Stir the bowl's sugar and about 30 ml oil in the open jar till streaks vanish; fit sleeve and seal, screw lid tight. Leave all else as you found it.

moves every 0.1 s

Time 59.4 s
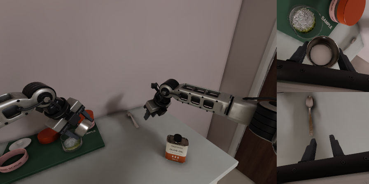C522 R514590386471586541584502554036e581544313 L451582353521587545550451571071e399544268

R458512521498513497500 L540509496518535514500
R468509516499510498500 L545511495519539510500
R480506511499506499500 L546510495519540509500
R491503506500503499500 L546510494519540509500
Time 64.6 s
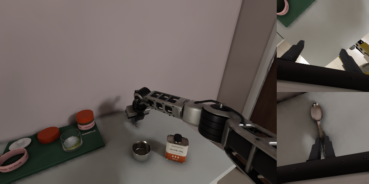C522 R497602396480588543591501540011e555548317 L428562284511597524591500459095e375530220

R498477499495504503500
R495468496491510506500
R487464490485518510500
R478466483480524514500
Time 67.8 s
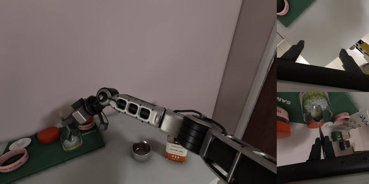C522 R432574352416554508489498401011e541555314 L428562284511597524591500459095e375530220

R504504493
R508501488
R511500496
R511500509
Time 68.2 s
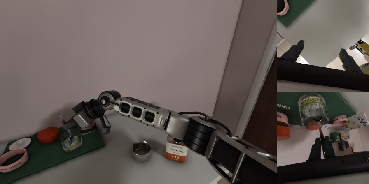C522 R435575350416554509489499401011e545557315 L428562284511597524591500459095e375530221

R504500516
R494500516
R484499510
R480500504
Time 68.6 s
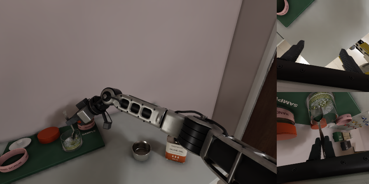C522 R433575356416554508490498401011e540555314 L428562284511597524591500459095e375530220

R482500496
R487499489
R496499484
R506500483
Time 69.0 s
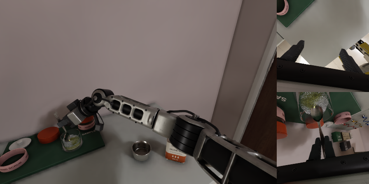C522 R427575352417554508489499401011e537555313 L428562284511597524591500459095e375530220

R515501489
R520501496
R518500505
R513500512
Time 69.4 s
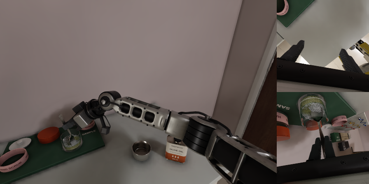C522 R435575350416554508489499401011e545556315 L428562284511597524591500459095e375530220

R504500515
R494500516
R485499511
R480500504
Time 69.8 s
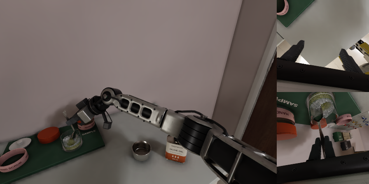C522 R433575356416554508490498401011e540555314 L428562284511597524591500459095e375530220

R481500495
R486500489
R497500485
R506500483
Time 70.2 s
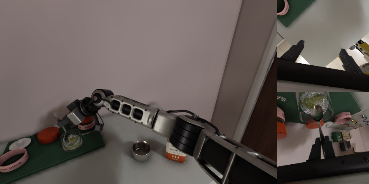C522 R427575352417554508489499401011e537555313 L428562284511597524591500459095e375530220

R515500488
R520500496
R519500505
R513500512
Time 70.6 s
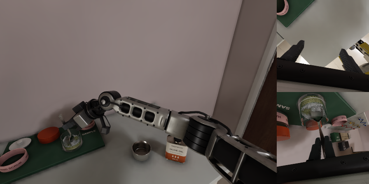C522 R435575350416554508489499401011e545556315 L428562284511597524591500459095e375530220

R503500516
R494500516
R485500510
R480500504
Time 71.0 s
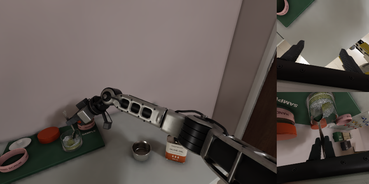C522 R433575356416554508490498401011e540555314 L428562284511597524591500459095e375530220

R481499496
R487499489
R497500484
R506501484
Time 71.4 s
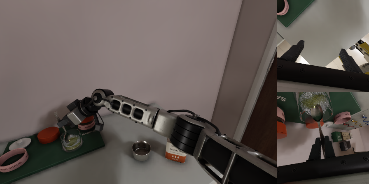C522 R428575352416554508489499401011e537554313 L428562284511597524591500459095e375530220

R515501489
R520500496
R519500505
R514500510
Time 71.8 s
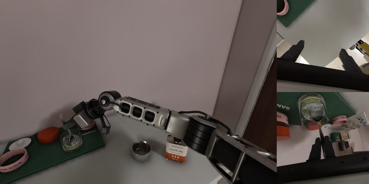C522 R435575350416554508489499401011e545556315 L428562284511597524591500459095e375530220

R507500508
hold
hold
hold
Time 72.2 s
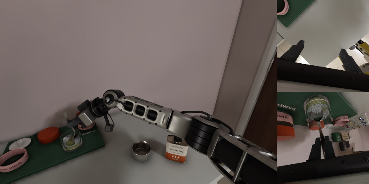C522 R437575352416554508489498401011e546556315 L428562284511597524591500459095e375530220

hold
R496500507
R491500514
R485500511
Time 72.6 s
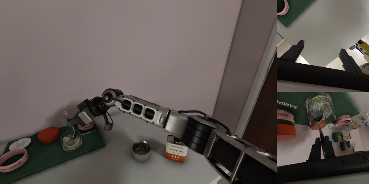C522 R435575355416554508490498401011e543556315 L428562284511597524591500459095e375530220

R481499504
R481499496
R486500489
R496500484
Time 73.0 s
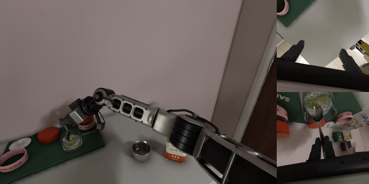C522 R427575354417554508489499401011e535554313 L428562284511597524591500459095e375530220

R506500483
R516501489
R520501496
R518500505
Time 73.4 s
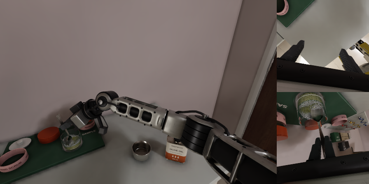C522 R433575349416554508489499401011e544556315 L428562284511597524591500459095e375530220

R513499512
R504500515
R494500516
R485500511
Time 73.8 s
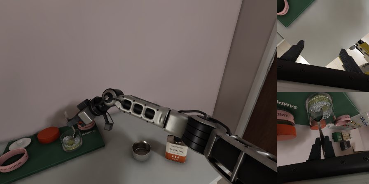C522 R435575355416554508490498401011e543555315 L428562284511597524591500459095e375530220

R480500504
R481499496
R486499489
R497500484
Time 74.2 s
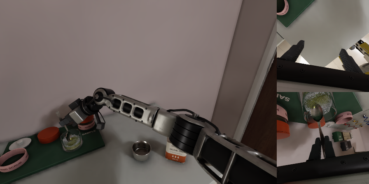C522 R427575354417554508489499401011e535554313 L428562284511597524591500459095e375530220

R506500483
R515501489
R520501496
R519500505
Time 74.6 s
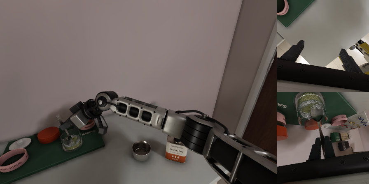C522 R433575349416554509489499401011e544555315 L428562284511597524591500459095e375530220

R514499510
R507500508
hold
hold
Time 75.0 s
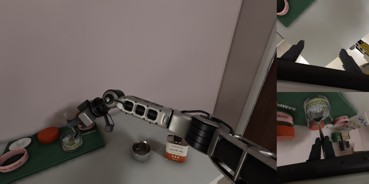C522 R437575352416554508489498401011e546556315 L428562284511597524591500459095e375530220

R500500500
hold
hold
hold
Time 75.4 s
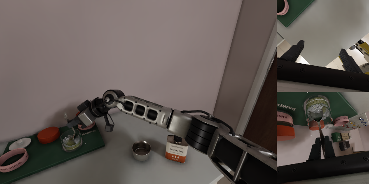C522 R437575352416554508489499401011e546556315 L428562284511597524591500459095e375530220

hold
hold
hold
hold
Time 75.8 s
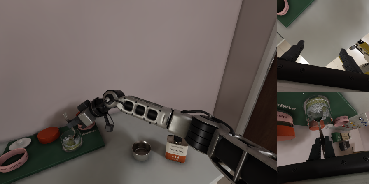C522 R437575352416554508489499401011e546556315 L428562284511597524591500459095e375530220

hold
hold
hold
R499497500 L495504506500497500500
